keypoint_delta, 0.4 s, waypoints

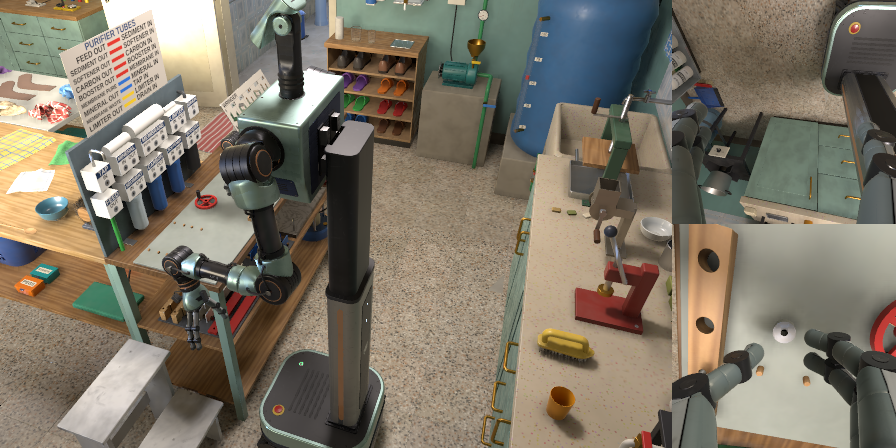R -396 1222 1744, 0 100 0, -100 0 3, 35, tips 0 -26 146, 12 26 147, -12 25 147. L -384 1216 1034, 29 92 -28, 38 16 91, 126, tips 0 75 145, 12 -74 147, -12 -74 147. Base. Camera 1293, -1 62 78, 100 1 0

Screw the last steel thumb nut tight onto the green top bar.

R501544499496500500505500500t500501500i500500500m500500500 L500500500 B500500500
